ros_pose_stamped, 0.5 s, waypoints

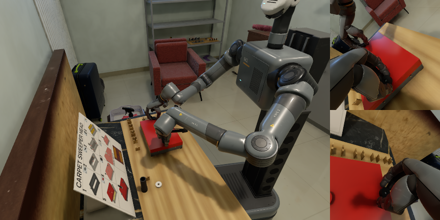R 594 -156 76, 0 -1 -100, 90 -43 0, 23, tips 16 27 123, 25 66 124, 6 69 124, -13 42 58. L 552 66 76, 1 0 -100, 0 100 0, 14, tips 17 -34 123, 25 -66 124, 6 -61 124, -14 -43 56. Base. Camera 633 766 748, -10 -82 -56, -99 13 -3
right_pose: {position: {x: 0.5945, y: -0.1555, z: 0.0756}, orientation: {x: 0.845, y: 0.535, z: -0.003, w: 0.002}}
right_gripper: {position: 0.0234}
right_thumb: {thumb_x: 0.0160, thumb_y: 0.0275, thumb_z: 0.1226}
right_index: {index_x: 0.0253, index_y: 0.0658, index_z: 0.1235}
right_middle: {middle_x: 0.0056, middle_y: 0.0691, middle_z: 0.1240}
right_ring: {ring_x: -0.0135, ring_y: 0.0424, ring_z: 0.0577}
left_pose: {position: {x: 0.5516, y: 0.0655, z: 0.0757}, orientation: {x: 0.001, y: 1.000, z: 0.001, w: 0.003}}
left_gripper: {position: 0.0138}
left_thumb: {thumb_x: 0.0174, thumb_y: -0.0335, thumb_z: 0.1228}
left_index: {index_x: 0.0253, index_y: -0.0662, index_z: 0.1240}
left_middle: {middle_x: 0.0056, middle_y: -0.0615, middle_z: 0.1245}
left_ring: {ring_x: -0.0136, ring_y: -0.0432, ring_z: 0.0560}
base: {forward: 0.0000, left: 0.0000, turn_left: 0.000}

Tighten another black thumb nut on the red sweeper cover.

right_pose: {position: {x: 0.5911, y: -0.1584, z: 0.0759}, orientation: {x: 0.515, y: 0.857, z: -0.002, w: 0.000}}
right_gripper: {position: 0.0159}
right_thumb: {thumb_x: 0.0165, thumb_y: 0.0310, thumb_z: 0.1234}
right_index: {index_x: 0.0253, index_y: 0.0632, index_z: 0.1242}
right_middle: {middle_x: 0.0056, middle_y: 0.0628, middle_z: 0.1247}
right_ring: {ring_x: -0.0133, ring_y: 0.0407, ring_z: 0.0663}
left_pose: {position: {x: 0.5506, y: 0.0651, z: 0.0756}, orientation: {x: 0.006, y: 1.000, z: 0.002, w: 0.003}}
left_gripper: {position: 0.0000}
left_thumb: {thumb_x: 0.0128, thumb_y: -0.0597, thumb_z: 0.1116}
left_index: {index_x: 0.0243, index_y: -0.0540, index_z: 0.1206}
left_middle: {middle_x: 0.0056, middle_y: -0.0491, middle_z: 0.1189}
left_ring: {ring_x: -0.0134, ring_y: -0.0426, ring_z: 0.0563}
